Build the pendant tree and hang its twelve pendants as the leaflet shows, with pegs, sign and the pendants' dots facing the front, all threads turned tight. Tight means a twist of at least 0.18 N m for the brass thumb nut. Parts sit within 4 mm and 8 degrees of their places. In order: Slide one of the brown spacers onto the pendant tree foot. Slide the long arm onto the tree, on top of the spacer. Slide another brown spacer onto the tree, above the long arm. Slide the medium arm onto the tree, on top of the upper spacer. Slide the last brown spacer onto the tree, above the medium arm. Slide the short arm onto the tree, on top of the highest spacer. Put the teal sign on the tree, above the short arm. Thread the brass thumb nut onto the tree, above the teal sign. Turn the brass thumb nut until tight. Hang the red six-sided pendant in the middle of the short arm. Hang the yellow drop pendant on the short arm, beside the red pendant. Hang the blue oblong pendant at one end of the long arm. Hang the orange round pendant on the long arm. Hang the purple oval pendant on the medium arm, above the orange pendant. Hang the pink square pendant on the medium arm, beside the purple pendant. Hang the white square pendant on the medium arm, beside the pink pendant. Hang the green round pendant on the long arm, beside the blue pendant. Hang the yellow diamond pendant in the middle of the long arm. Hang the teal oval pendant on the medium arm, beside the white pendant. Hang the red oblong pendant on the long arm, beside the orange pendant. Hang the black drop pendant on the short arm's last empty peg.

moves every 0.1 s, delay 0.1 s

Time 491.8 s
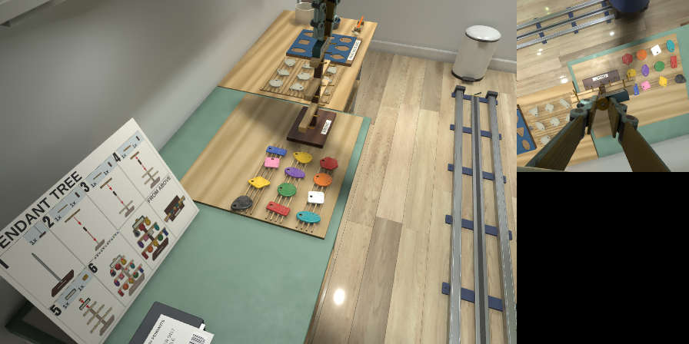C543 R546614518500600500419500441025e614509423

R500500499500542500500
R500500499500542500500
R500500499500543500500
R499500498500543500500
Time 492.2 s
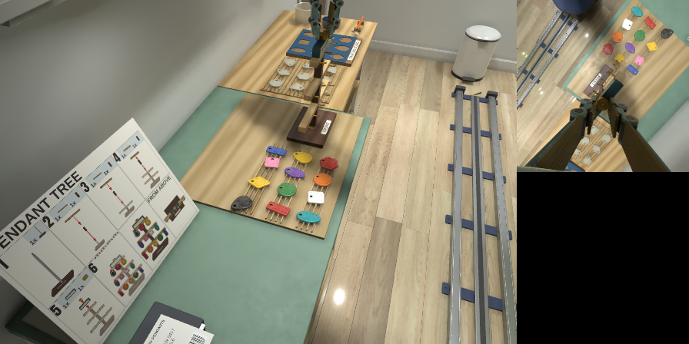C543 R546614518500600500400500498025e614509423

R499500498499543500500
R499500499499542500500
R499500499499542500500
R499500499500543500500
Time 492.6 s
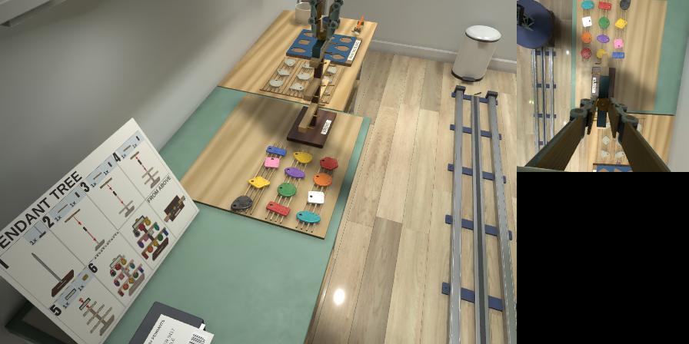C543 R546614518500600500417500556025e614509423

R499500499500543500500
R499500499500542500500
R499500499500542501500
R499500499500542501500
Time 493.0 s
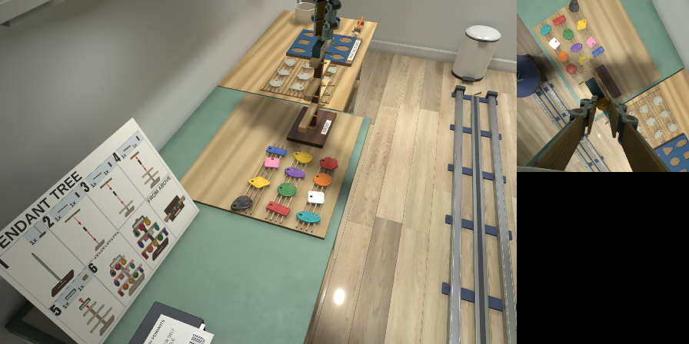C543 R547614518500600500464500593025e614509423

R498500499500543500500
R498500499500543500500
R498500499500542500500
R499500499500541501500
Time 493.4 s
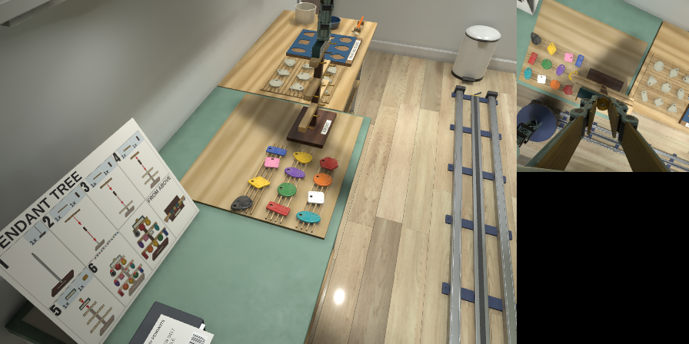C543 R546614517501600500525500597025e614509423

R499500500500536501500
R499500500500528500510
R499500500500516500509
hold
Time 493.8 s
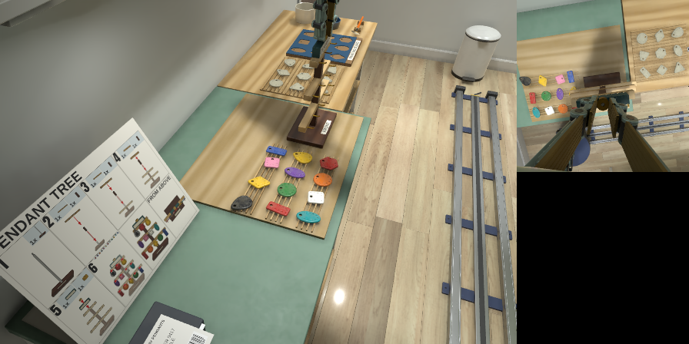C543 R546614517501600500566500575032e614509423

R500499500500501501500
R500500500500498501500
R500500500500484500500
R500500500500468500500
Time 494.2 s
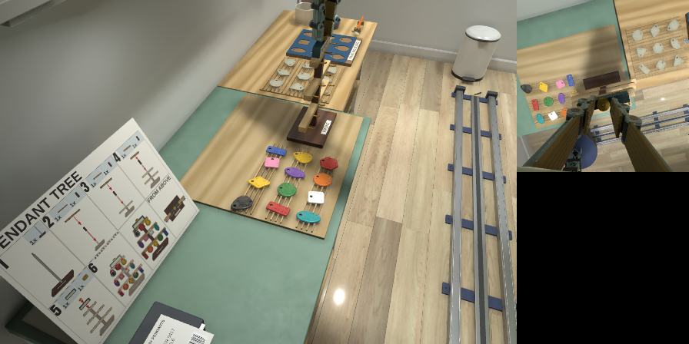C543 R546614517500600500566500575034e614509423

R499500500500458500500
R500500500500456500500
R500500500500456500500
R500500500500457500500
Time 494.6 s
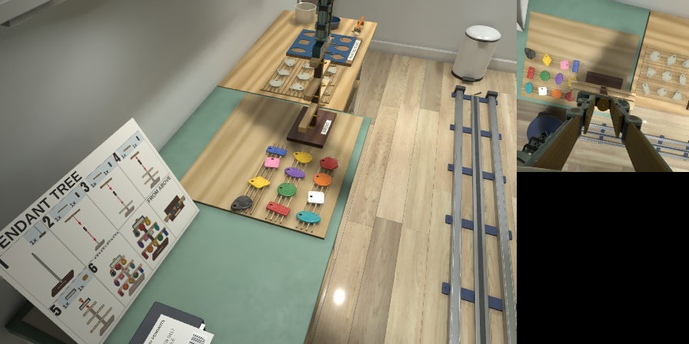C543 R546614517500600500513500599034e614509423

R500500500500457500500
R500500500500457500500
R500500500500457500500
R500500500500457500500
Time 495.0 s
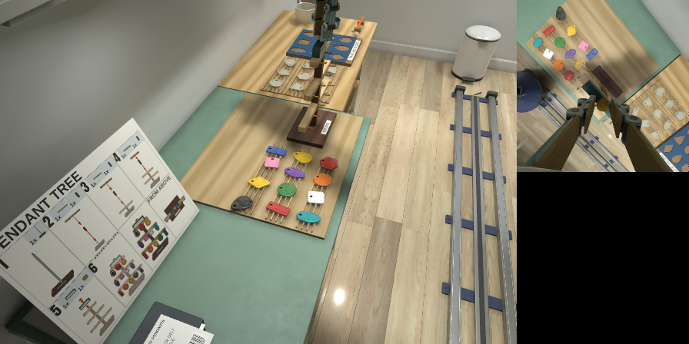C543 R546614517500600500453500588034e614509423

R500500500500457500500
R500500500500456500500
R500500500500456500500
R500500500500457500500
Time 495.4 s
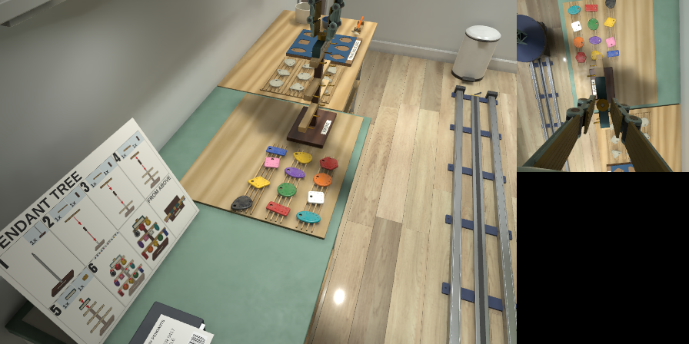C543 R546614517500600500410500544034e614509423

R500500500500457500500
R500500500500457500500
R500500500500457500500
R500500500500457500500
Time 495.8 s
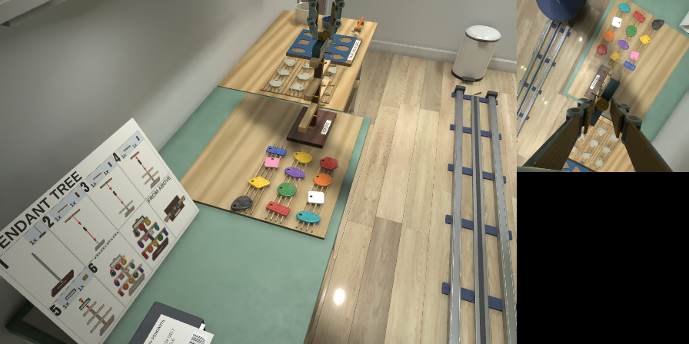C543 R546614517500600500401500483034e614509423

R500499500500457500500
R500499500500457500500
R500500500500457500500
R500500500500457500500
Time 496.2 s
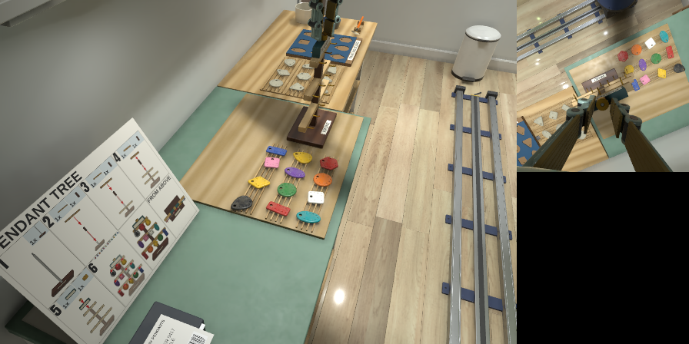C543 R546614517500600500430500429034e614509423

R500500500500457500500
R500500500500457500500
R500500500500457500500
R500500500500456500500
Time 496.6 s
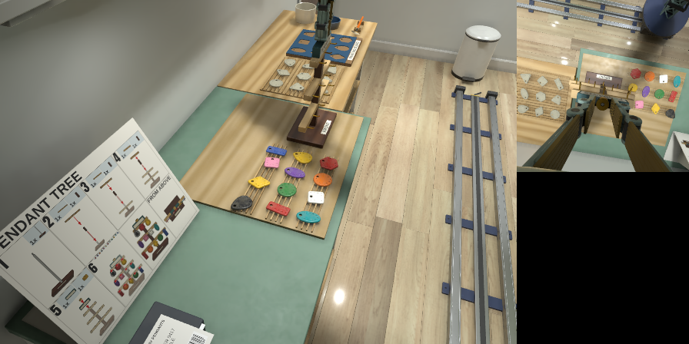C543 R546614517500600500484500401034e614509423

R500500500500456500500
R500500500500457500500
R500500500500457500500
R500500500500457501500
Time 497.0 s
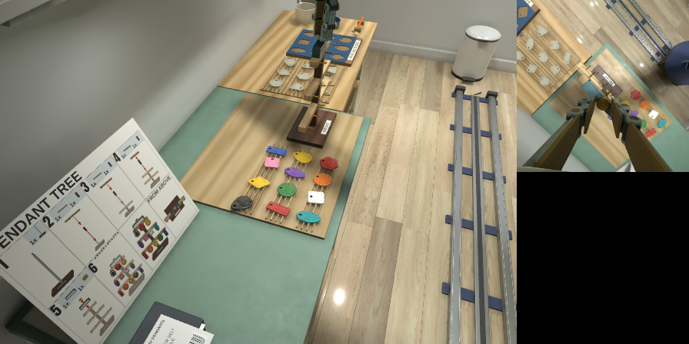C543 R546614517500600500545499411034e614509423

R500500500500457501500
R500500500500457500500
R500500500501457500500
R500500500500459500500
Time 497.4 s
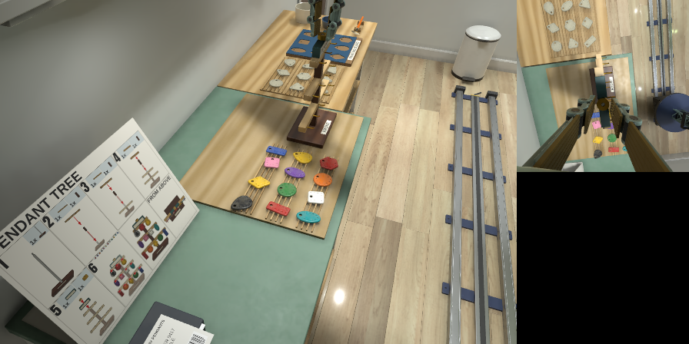C543 R546614517500600500589500454034e614509423

R500499500500465500500
R499500500500474500500
R500500499500486500500
hold
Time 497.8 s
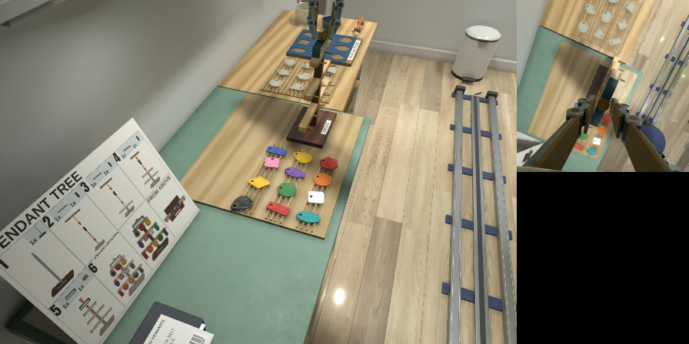C543 R546614517500600500600500498034e614509423

hold
R500501501500501500484
hold
R500500500500500500500
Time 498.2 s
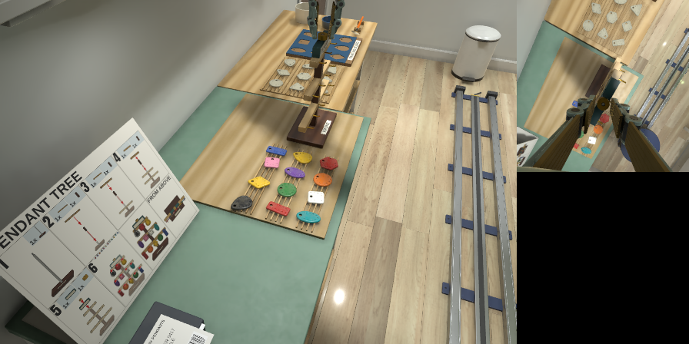C543 R546614517500600500600500499034e614509423

hold
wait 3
R499499500500500500490
hold
hold
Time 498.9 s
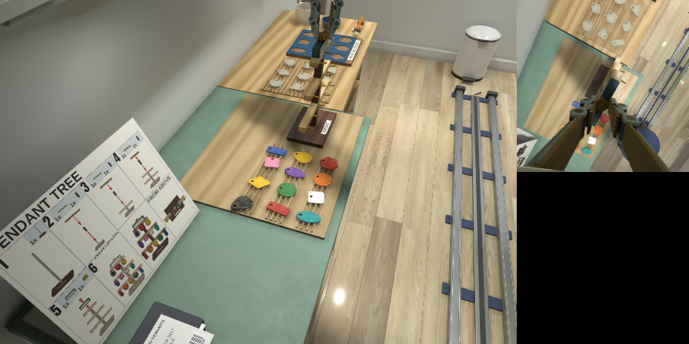C543 R546614518500600500600500499026e614509423

hold
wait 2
R500499500500517500500
R500499500500534500500
R500500499500542500500
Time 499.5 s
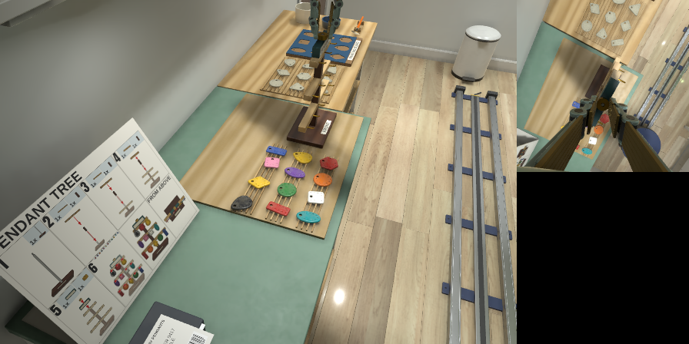C543 R546614517500600500599500484026e614509423

R499499499500542500500
R499499500500542500500
R500499500500543500500
R500500500500543500500
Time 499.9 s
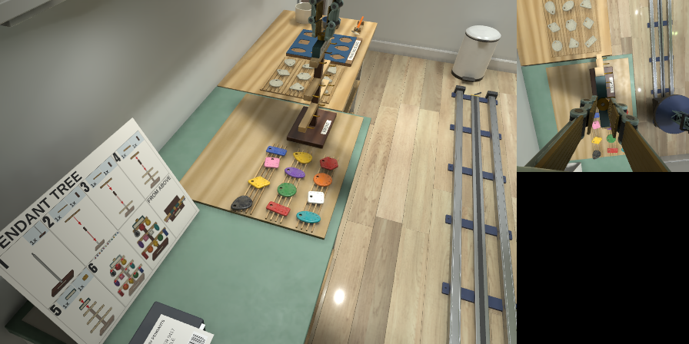C543 R546614517500600500572500430025e614509423

R500500500500542500500
R500499500500542500500
R500500500500543500500
R500500500500543500500
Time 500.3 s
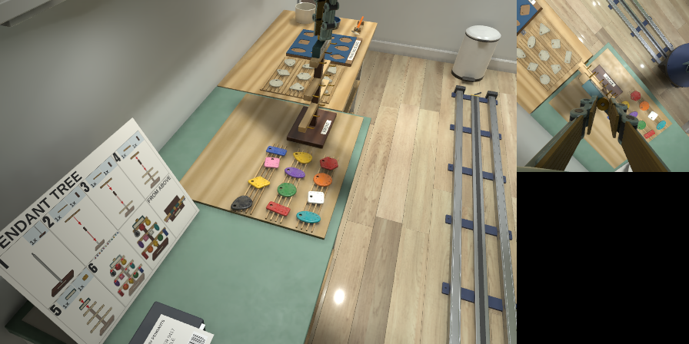C543 R546614517500600500519500402025e614509423

R500500500500542500500
R500500499500542500500
R500500499500542500500
R500500499500543500500
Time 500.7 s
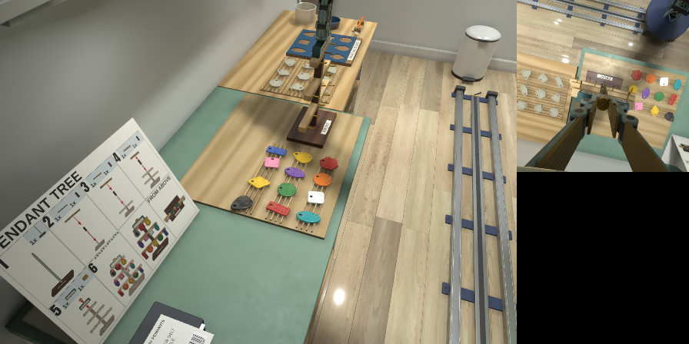C543 R546614518500600500459500409025e614509423

R500500499500543500500
R500500499500542500500
R500500499500542500500
R500500499500542500500
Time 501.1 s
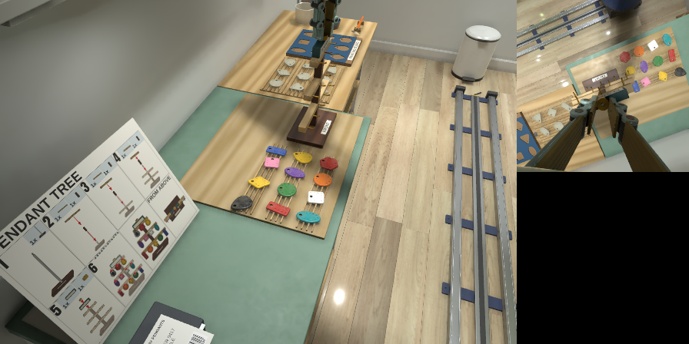C543 R546614518500600500414500449025e614509423

R500500499500542500500
R500500499500543500500
R499500499500543500500
R499500499500543500500
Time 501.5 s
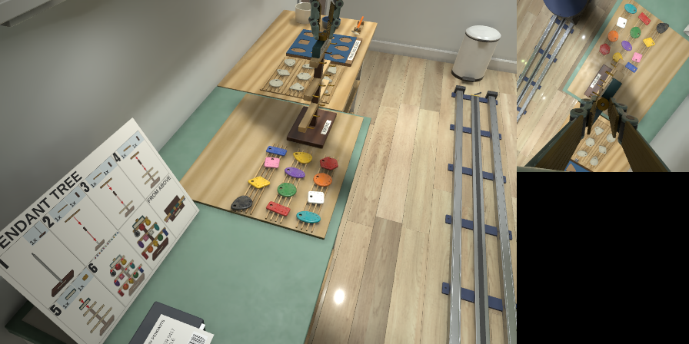C543 R546614518500600500400500507025e614509423

R499500499500542500500
R499500499500542501500
R499500499500542501500
R499500499500542501500
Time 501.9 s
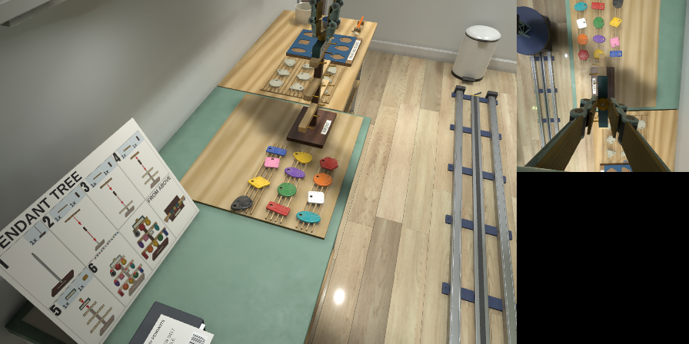C543 R546614518500600500422500563025e614509423

R499500499500542500500
R499500499500542500500
R499500499500542501500
R499500499500543501500
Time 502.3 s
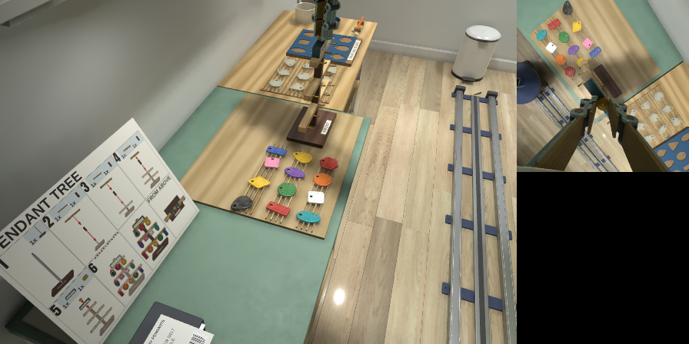C543 R546614518501600500472500596025e614509423

R499500500500543501500
R499500500500543500500
R499500500500540500500
R499500499500533500500
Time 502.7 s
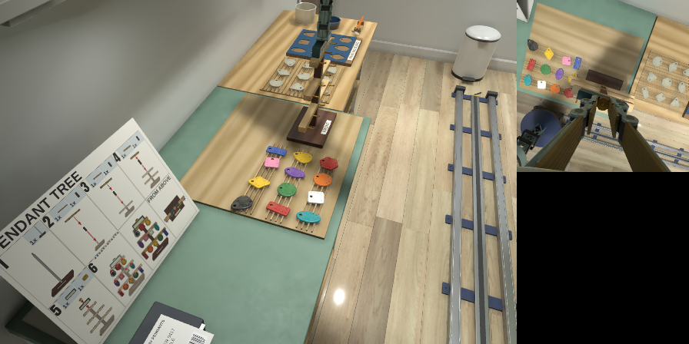C543 R546614517500600500533500594025e614509423

R499500500500524500510
R499500500500513500509
hold
hold
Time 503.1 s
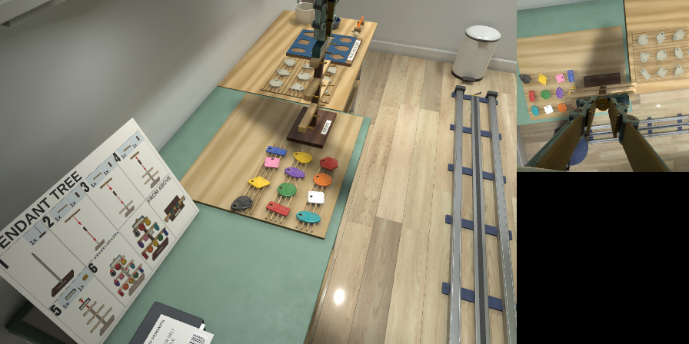C543 R546614517500600500559500581035e614509423

R500500500500494500500
R500500500500479500500
R500500500500465500500
R500500500500458500500
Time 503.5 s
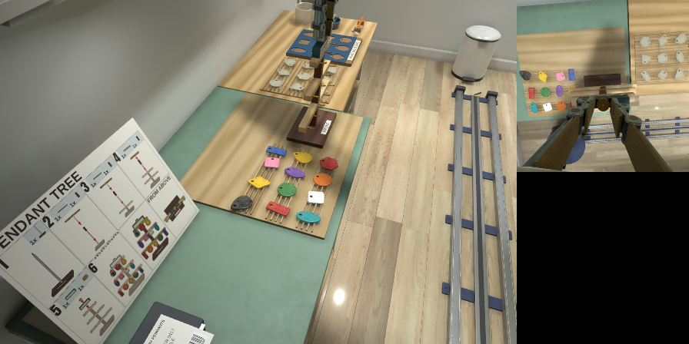C543 R546614517500600500543500590034e614509423

R500500500500457500500
R500500500500457500500
R500500500500457500500
R500500500500457500500
